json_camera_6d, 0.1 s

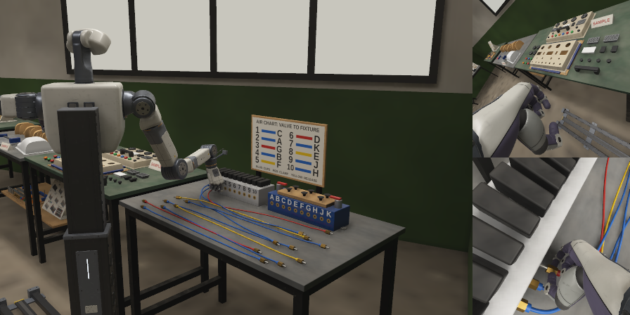R -117 172 2345, -24 74 63, 59 63 -51, 0, tips 17 39 104, 18 62 107, 7 45 62, -10 42 56, -22 42 51. L -925 -89 2212, 0 97 22, 15 22 -96, 15, tips 17 -25 106, 17 -68 107, 6 -44 74, -10 -40 66, -21 -39 60. Base. Camera 728, 0 -97 -22
{"right": {"position": [-0.117, 0.172, 2.345], "rotation": [0.773, -0.249, 0.583, 0.587, 0.630, -0.509], "gripper": 0.000, "thumb": [0.017, 0.039, 0.104], "index": [0.018, 0.062, 0.107], "middle": [0.007, 0.045, 0.062], "ring": [-0.010, 0.042, 0.056], "little": [-0.022, 0.042, 0.051]}, "left": {"position": [-0.925, -0.089, 2.212], "rotation": [0.988, -0.035, 0.149, 0.152, 0.222, -0.963], "gripper": 0.015, "thumb": [0.017, -0.025, 0.106], "index": [0.017, -0.068, 0.107], "middle": [0.006, -0.044, 0.074], "ring": [-0.010, -0.040, 0.066], "little": [-0.021, -0.039, 0.060]}, "base": [0.000, 0.000, 0.000]}

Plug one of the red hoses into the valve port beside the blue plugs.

{"right": {"position": [-0.114, 0.171, 2.346], "rotation": [0.804, -0.240, 0.543, 0.553, 0.636, -0.538], "gripper": 0.000, "thumb": [0.022, 0.061, 0.088], "index": [0.023, 0.038, 0.091], "middle": [0.007, 0.045, 0.062], "ring": [-0.010, 0.042, 0.057], "little": [-0.022, 0.042, 0.051]}, "left": {"position": [-0.925, -0.089, 2.212], "rotation": [0.988, -0.035, 0.148, 0.152, 0.222, -0.963], "gripper": 0.016, "thumb": [0.016, -0.025, 0.106], "index": [0.017, -0.069, 0.107], "middle": [0.006, -0.044, 0.075], "ring": [-0.010, -0.040, 0.066], "little": [-0.021, -0.039, 0.060]}, "base": [0.000, 0.000, 0.000]}
